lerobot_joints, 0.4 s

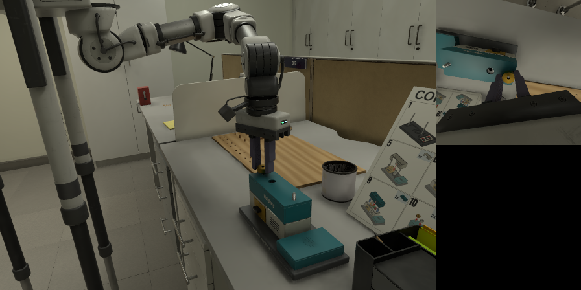R joints -8 100 103 115 86 74 51, 538 -330 117, 0 0 -100, -40 92 0, 25. Torso joints 649. Base. Camera 263 -887 382, 28 90 -32, 94 -32 -7
{"j1.pos": -7.9, "j2.pos": 100.1, "j3.pos": 102.6, "j4.pos": 115.0, "j5.pos": 85.8, "j6.pos": 74.4, "j7.pos": 51.0, "grip.pos": 23, "t1.pos": 649.2, "forward.pos": 0.0, "left.pos": 0.0, "turn_left.pos": 0.0}

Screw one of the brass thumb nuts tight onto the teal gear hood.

{"j1.pos": -8.2, "j2.pos": 98.9, "j3.pos": 101.8, "j4.pos": 114.8, "j5.pos": 86.5, "j6.pos": 75.5, "j7.pos": 102.3, "grip.pos": 17, "t1.pos": 649.2, "forward.pos": -0.1, "left.pos": 0.0, "turn_left.pos": 0.0}
